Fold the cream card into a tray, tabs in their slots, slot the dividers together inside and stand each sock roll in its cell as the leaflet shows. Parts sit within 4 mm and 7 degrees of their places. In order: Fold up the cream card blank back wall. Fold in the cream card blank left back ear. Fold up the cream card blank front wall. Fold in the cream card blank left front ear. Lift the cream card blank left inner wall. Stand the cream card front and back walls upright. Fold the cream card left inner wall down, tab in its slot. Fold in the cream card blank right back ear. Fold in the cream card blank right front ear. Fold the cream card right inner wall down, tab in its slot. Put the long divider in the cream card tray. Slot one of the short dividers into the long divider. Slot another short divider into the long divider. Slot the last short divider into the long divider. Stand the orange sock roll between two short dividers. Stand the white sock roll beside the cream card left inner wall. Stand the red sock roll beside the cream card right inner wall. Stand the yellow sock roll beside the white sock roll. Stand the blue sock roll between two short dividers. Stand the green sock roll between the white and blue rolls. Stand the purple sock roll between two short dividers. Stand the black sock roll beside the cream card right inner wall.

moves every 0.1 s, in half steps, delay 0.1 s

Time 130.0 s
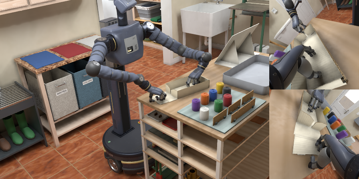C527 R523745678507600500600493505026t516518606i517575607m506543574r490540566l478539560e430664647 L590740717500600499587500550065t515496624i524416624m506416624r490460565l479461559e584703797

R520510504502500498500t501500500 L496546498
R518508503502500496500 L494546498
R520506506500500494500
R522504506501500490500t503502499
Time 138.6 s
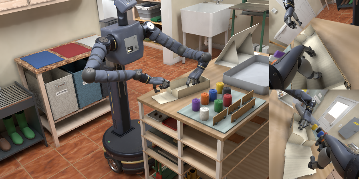C527 R532726682537593502593463503026t516518606i516575607m506543574r490540566l478539560e420674650 L589741717501600499587500550065t515498624i524421624m506416624r490460565l479461559e584703797

R471504488521528512500 L507548507
R473508490523530512500 L507548507
R475510490523530510500
R475510490521528510500
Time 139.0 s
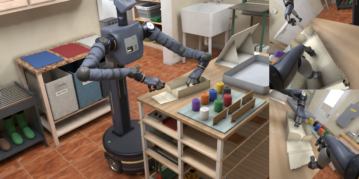C527 R523726680531595509594471481026t516518606i516575607m506543574r490540566l478539560e412672651 L590740717501600499587500549065t515496624i524419624m506413624r490460565l479461559e584703797

R475508490521528510500e479492506
R473508490523530510500
R473508490521530510500
R475508490521528512500
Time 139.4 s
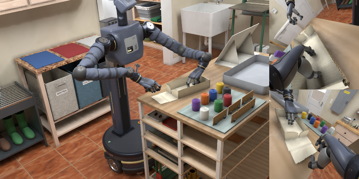C527 R516727679529594518588481457026t516518606i516575607m506543574r490540566l478539560e407671653 L590740717501600499587500549065t515495624i524418624m506413624r490460565l479461559e584703797

R479508490519524510500
R485508491515520507500
R493506493
R502504496504502502500
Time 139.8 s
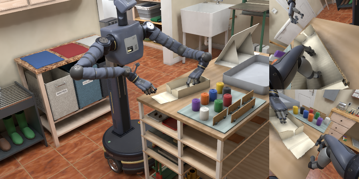C527 R510727678527593526579493440026t516518606i516575607m506543574r490540566l478539560e403671655 L590740717501600499587500550065t515495624i524418624m506413624r490460565l479461559e584703797

R506504497502500502500
hold
hold
R512506497496494502500
